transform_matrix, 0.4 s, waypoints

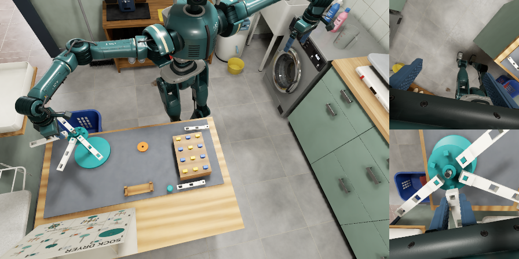R 130 -753 258, -3 2 -100, 98 -22 -4, 20. L 414 302 463, 0 0 -100, 0 -100 0, 110. Base. Camera 760 -591 1070, -35 34 -87, 59 80 7
right matrix: 0.218 0.975 -0.032 0.130 0.976 -0.218 0.018 -0.753 0.010 -0.035 -0.999 0.258; gripper: 0.020
left matrix: 1.000 0.000 0.000 0.414 0.000 -1.000 0.000 0.302 0.000 0.000 -1.000 0.463; gripper: 0.110
base: 0.000 0.000 0.000

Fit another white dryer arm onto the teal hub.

right matrix: 0.283 0.957 -0.065 0.131 0.959 -0.281 0.035 -0.746 0.015 -0.072 -0.997 0.250; gripper: 0.000
left matrix: 1.000 -0.001 -0.001 0.414 -0.001 -1.000 0.000 0.302 -0.001 0.000 -1.000 0.463
